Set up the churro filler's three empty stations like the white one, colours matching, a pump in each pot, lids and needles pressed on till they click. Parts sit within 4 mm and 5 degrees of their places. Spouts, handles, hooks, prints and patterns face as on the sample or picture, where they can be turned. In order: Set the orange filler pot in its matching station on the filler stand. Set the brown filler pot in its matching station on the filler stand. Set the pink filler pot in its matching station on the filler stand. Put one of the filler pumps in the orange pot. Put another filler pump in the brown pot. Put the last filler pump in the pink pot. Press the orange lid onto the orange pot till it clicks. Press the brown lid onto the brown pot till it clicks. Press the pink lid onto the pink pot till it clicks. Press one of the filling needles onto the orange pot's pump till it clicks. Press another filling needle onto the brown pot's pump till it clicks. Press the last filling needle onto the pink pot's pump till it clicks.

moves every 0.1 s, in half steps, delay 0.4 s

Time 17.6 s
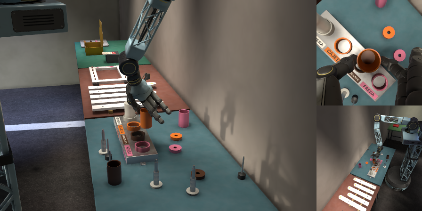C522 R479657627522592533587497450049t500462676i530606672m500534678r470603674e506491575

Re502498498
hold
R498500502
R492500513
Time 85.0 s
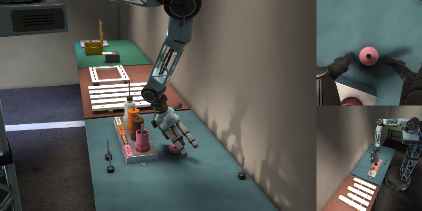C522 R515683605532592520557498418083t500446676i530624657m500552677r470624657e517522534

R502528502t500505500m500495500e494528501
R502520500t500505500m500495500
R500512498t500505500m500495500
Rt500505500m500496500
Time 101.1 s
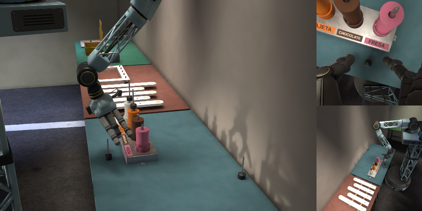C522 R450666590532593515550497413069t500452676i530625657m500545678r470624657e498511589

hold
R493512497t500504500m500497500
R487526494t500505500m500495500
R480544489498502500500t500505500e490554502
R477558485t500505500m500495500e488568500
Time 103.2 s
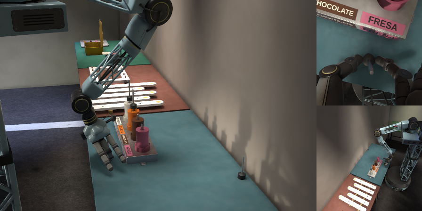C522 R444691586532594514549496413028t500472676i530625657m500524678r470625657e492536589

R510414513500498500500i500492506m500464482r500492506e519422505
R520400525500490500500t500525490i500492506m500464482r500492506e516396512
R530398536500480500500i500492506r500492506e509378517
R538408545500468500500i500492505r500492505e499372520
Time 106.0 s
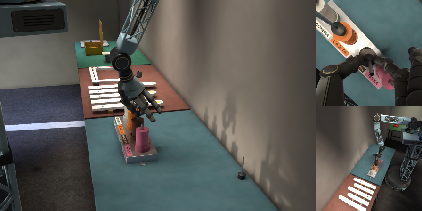C522 R474655620522593528586495449024t500474675i530600675m500522677r470600675e500483585

hold
hold
R501514496t500511497m500480494
R501506496t500499500m500499500
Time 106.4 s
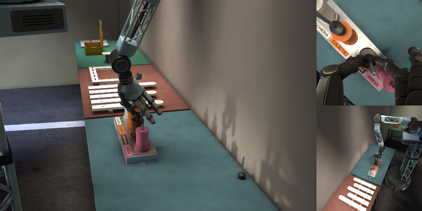C522 R474656620523593528586495449024t500476674i530600675m500523676r470600675e500485585

R502502498m500500501
R500498498
Rt500500499m500501500
R500496498t500499500
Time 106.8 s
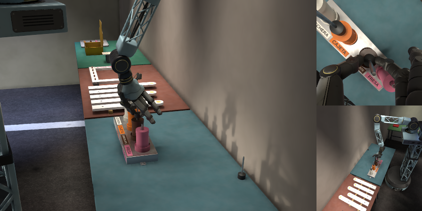C522 R474656620522593528586495449026t500474674i530600675m500524677r470600675e500485585

R500482498t500496500i500502499m500504499r500502499e501486494
R500462498t500490501i500513492m500510500r500513492
R500434498t500485501i500518488m500513501r500514491
R501412496500502500500t500485501i500517488m500514501r500514491
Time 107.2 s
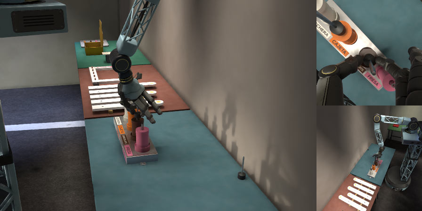C522 R474655620522594528586495449030t500472674i530600675m500526677r470600675e500484585

R511398490500506498500t500488501i500512491m500512501r500512491e484398476
R527402477502512498500i500508493r500511491e491400459
R556434461502518498500i500505495r500508493e507430442
R582472446502520500500t500498500e525466427
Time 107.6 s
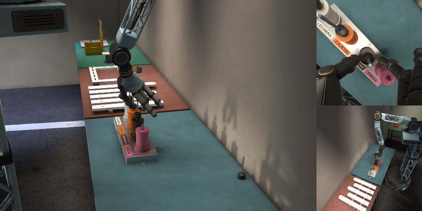C522 R474643619523593528586495449053t500461675i530615665m500537678r470613667e498471583

R594510440502522500500i500505496e539504425
R595528438504522497500i500505496r500501499
R593538438503524495500
R592540441503524495500i500503497
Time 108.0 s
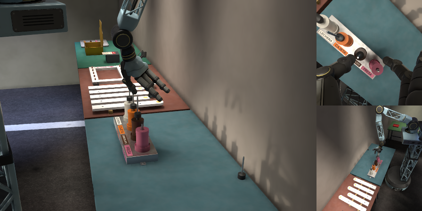C522 R486629610527593525578494438068t500454676i530619662m500545678r470624658e499456572

R594540442503526495500
R592540441503526495500
R592540441503526495500e529542439
R590540441503526495500e527542439
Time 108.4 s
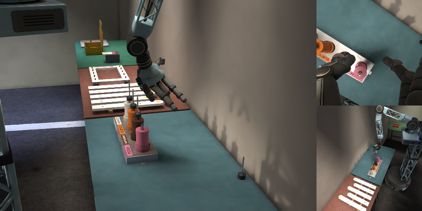C522 R503635599533592523568494427068t500453676i530624658m500545678r470624657e507463558

R592540441503528495500e524544437
R592538441503526495500e525550417
R592540441503526495500e523552415
R592538441503524495500e516546437
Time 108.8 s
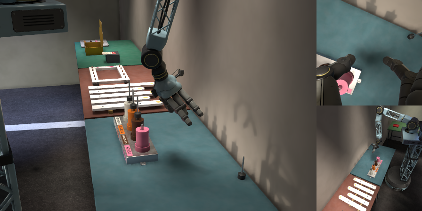C522 R525645586540590518551494414068t500453676i530624657m500545678r470624657e513471546

R592540443503524495500e511542456
R592538445501522496500e508544464
R592540441502522498500
R591538439502520498500
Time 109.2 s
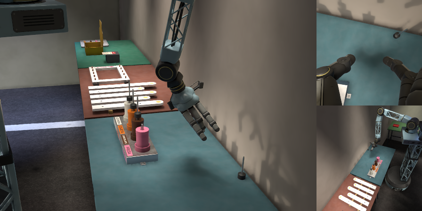C522 R544653573545589512535495406068t500453676i530624657m500545678r470624657e517481531

R586536444501516496500
R577534451502510498500
R560526460502506498500
R544518471e501522480
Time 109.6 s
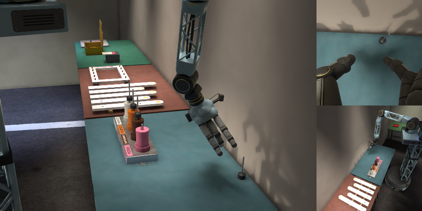C522 R563661561547588507521496402068t500453676i530624657m500545678r470624657e519489524

R522508486e500512490
Re500502498
hold
hold
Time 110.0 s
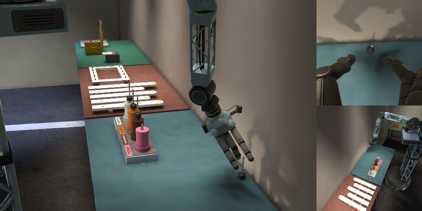C522 R575666553549587506517497401068t500453676i530624657m500545678r470624657e519496520

R506510501t500502500m500498500
R512526502t500505500m500495500
R521546505
R525558504t500505500m500495500e498562514
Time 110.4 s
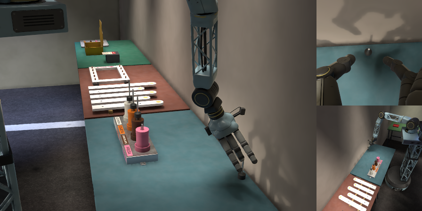C522 R575666553549587506517497401068t500453676i530624657m500545678r470624657e519496520

R525568502498502500500t500505500m500495500e497576517
R520570501t500505500m500495500e494578513
R512564502t500505500m500495500e492566511
R506552501t500505500m500495500
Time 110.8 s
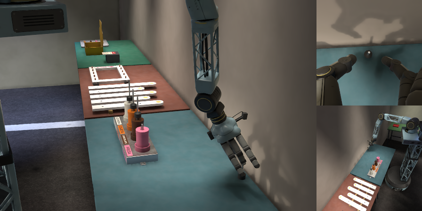C522 R579674554549587506517497402060t500457676i530624657m500540678r470624657e519505523

R502536500t500505500m500495500
R500526500t500505500m500495500
Rt500505500m500495500
R500504500t500505500m500495500
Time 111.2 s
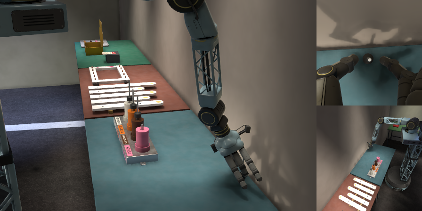C522 R582688554548587505516496401047t500463676i530624657m500534678r470624657e518519525

Rt500505500m500495500
Rt500505500m500495500
Rt500505500m500495500
Rt500505500m500495500
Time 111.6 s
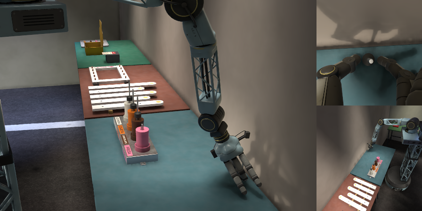C522 R582691554549587505516496401037t500468676i530624657m500529678r470624657e517522526

R498498500t500501500m500499500
R490484502t500509497i500497503m500485495r500497503
R477470508t500518493i500493506m500471487r500493506
R455456519500498500500t500525489i500493506m500462481r500493506
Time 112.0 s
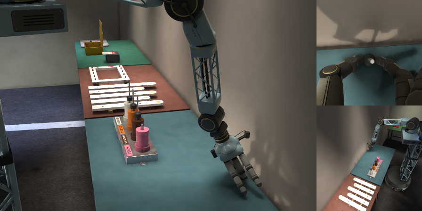C522 R582691554549587505516496401028t500473676i530624657m500524679r470624657e517522526

R430452533500496500500i500492506m500464482r500492506
R416450544500492500500t500525490i500492506m500463482r500492506
R407452549500488500500i500492506r500492506e504452501
R403452550500484500500i500492505r500492505e502452502
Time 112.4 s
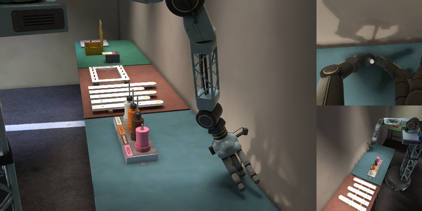C522 R575684557549587505517496402024t500474675i530618662m500522677r470618662e518516525

R405452550500482500500i500492505r500492505e501456508
R405452554500482502500i500492505r500492505e501458516
R403458552500482502500i500492505r500492505
R403454552500482500500
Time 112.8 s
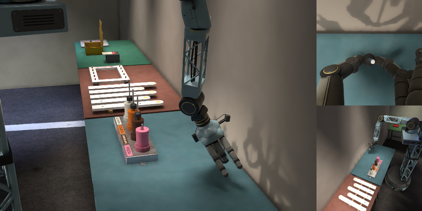C522 R556674567549587509526496403024t500475675i530608669m500522677r470608669e519505525

R403452550500482500500e499476504
R403454552500482502500e500482490
R404456548500482502500e501484492
R407454551502482500500e497482521
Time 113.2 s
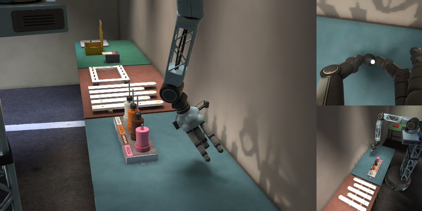C522 R539666576547587514536496407024t500475675i530601674m500522677r470601674e519497530

R405456552502484500500e496480535
R407456551500486500500e495480541
R416460544500490502500
R434470533500494502500
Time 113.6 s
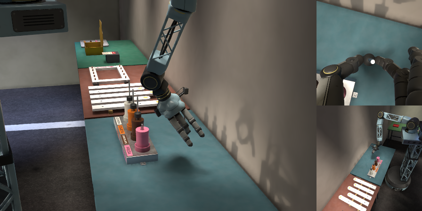C522 R517655588545587521549496413024t500475675i530600675m500522677r470600675e519493531

R455478523
R476490512
hold
R500500500
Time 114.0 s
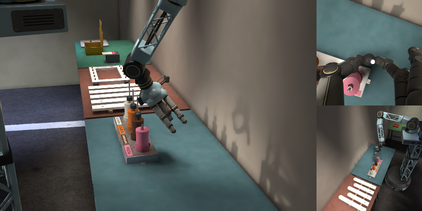C522 R501648596543587524554496416024t500475675i530599675m500522677r470600675e518489539

hold
R498500500
R481500497500504500500
R462500492500508500500e500526502
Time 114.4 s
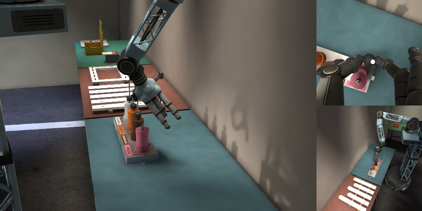C522 R499647597543587524554496416024t500475675i530599675m500522677r470600675e517489542

R444502489500514500500
R433504485500518500500
R429508485500520500500e498554525
R435514486500518500500e497560517
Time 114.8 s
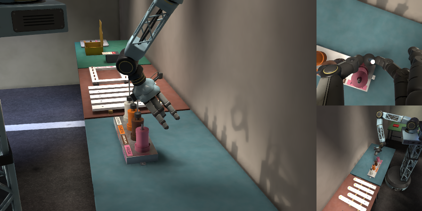C522 R496647597543587523552496415024t500475675i530599675m500522677r470600675e517491542

R458520491500512500500e494556513
R481526495e495540509
R496526499e497528505
R500524500e497522505
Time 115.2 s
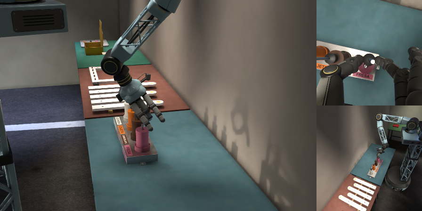C522 R482649594546587517541496409024t500475675i530599675m500522677r470600675e517501545

R500522500e498522500
R500524500e498522500
R500528500e496526503
R500530500e497524505
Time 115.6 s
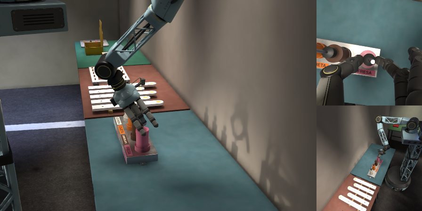C522 R480654593546587516539497408024t500475675i530599675m500522677r470600675e516507547

R500524498e498520500
R502524498
R502524498
hold
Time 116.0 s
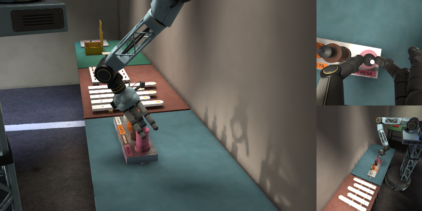C522 R480656593547587517539497408024t500475675i530599675m500523677r470600675e516510547

R502522498t500518494m500471489
R502512498t500506498m500489497
R502504498t500499500m500499500
R502498498m500500501
R502494498m500501500
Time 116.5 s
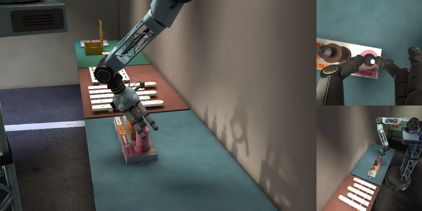C522 R479656593547587517539497408024t500475674i530599675m500523677r470600675e516510547

Rt500500499
R500496500t500498499m500502499
R500492500t500493500i500508495m500507500r500508495e501494496
R500484500t500487501i500514491m500512500r500514491e499492496
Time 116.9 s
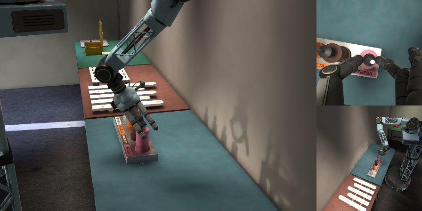C522 R480655593546587516539497408029t500473675i530599675m500525678r470600675e516509547

R500472498t500486501i500519487m500513501r500519487e501480494
R496458499t500490501i500515489r500515489e502464498
R489442496i500512491r500512491e502452498
R481430493i500507494r500507494
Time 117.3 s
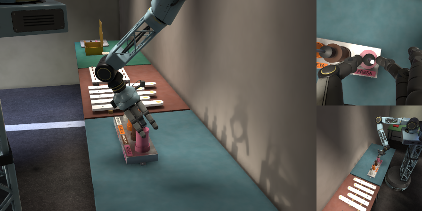C522 R480654593546587516539496408040t500467675i530606671m500531677r470606671e516507547

R469428487e500450498
R461430484i500502498r500502498e499460496
R458438480e498472498
R458444480e495476507
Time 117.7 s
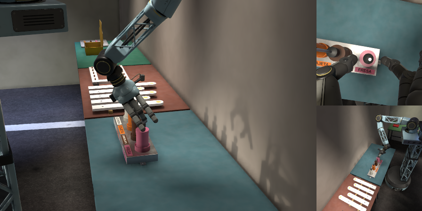C522 R478645592546587516539497408058t500458676i530622660m500540678r470622660e517498546

R465456485e497480507
R474468490e497490505
R487484494
hold
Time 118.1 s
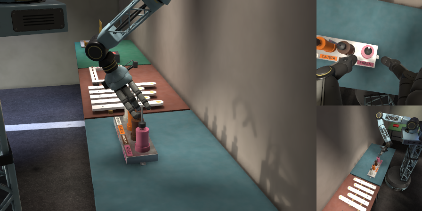C522 R470631589546587516539497408059t500458676i530624657m500540678r470624657e516490546

hold
hold
hold
hold
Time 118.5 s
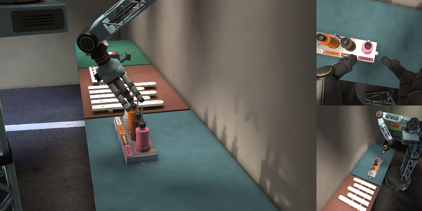C522 R466625587546587516539497408059t500458676i530624657m500540678r470624657e516489546

hold
hold
hold
hold
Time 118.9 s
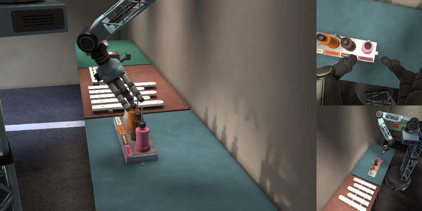C522 R466625587546587516539497408059t500458676i530624657m500540678r470624657e516489546

hold
hold
hold
hold
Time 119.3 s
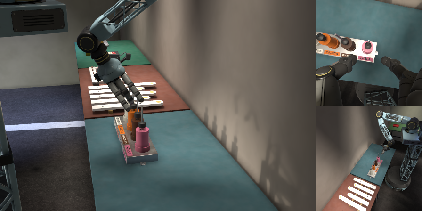C522 R466625587546587516539497408059t500458676i530624657m500540678r470624657e516489546

done
